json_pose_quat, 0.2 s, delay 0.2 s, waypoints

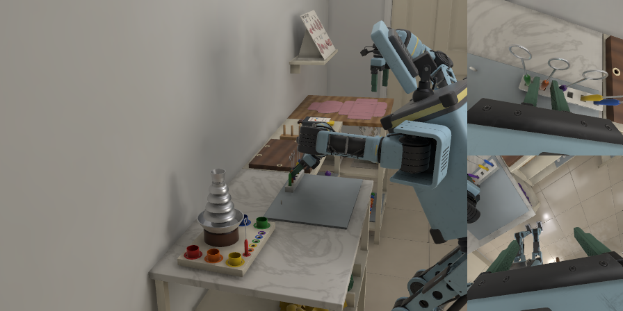R 387 -302 1196, 0 1 -100, 0 -100 -1, 110. L 610 32 874, 63 24 -73, 35 -94 -1, 23. Base. Camera -383 1779 1676, 56 -76 -34, -81 -58 -4
{"right": {"position": [0.387, -0.302, 1.196], "rotation": [0.003, -1.000, 0.000, 0.001], "gripper": 0.110}, "left": {"position": [0.610, 0.032, 0.874], "rotation": [0.067, -0.917, -0.162, -0.358], "gripper": 0.023}, "base": [0.000, 0.000, 0.000]}

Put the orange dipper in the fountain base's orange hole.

{"right": {"position": [0.387, -0.301, 1.196], "rotation": [0.000, -1.000, 0.000, -0.001]}, "left": {"position": [0.612, 0.032, 0.873], "rotation": [0.064, -0.919, -0.158, -0.355]}}
